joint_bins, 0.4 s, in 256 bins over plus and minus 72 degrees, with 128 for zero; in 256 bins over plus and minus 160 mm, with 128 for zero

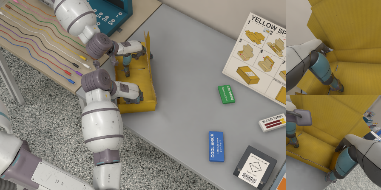R joints 71 37 -61 128 25 -103 87, 603 -58 66, -1 12 -99, 95 -31 -4, 65, tips 21 0 153, 19 117 155, 8 54 94. L joints 107 46 -107 116 20 -69 112, 734 122 34, 25 -14 -96, -94 -27 -20, 81, tips 22 14 151, 23 -121 155, 8 -55 93. Torso joints 450. Base. Camera 326 -899 1483, 21 50 -84, 92 -39 0

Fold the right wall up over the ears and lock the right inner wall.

128 128 129 127 129 129 127 137 128 128 128 129 127 128 128 128 128 128 128 128 128 128 128 128 143 128 128 128 128 128 128 128 128 128 128 128 128 128
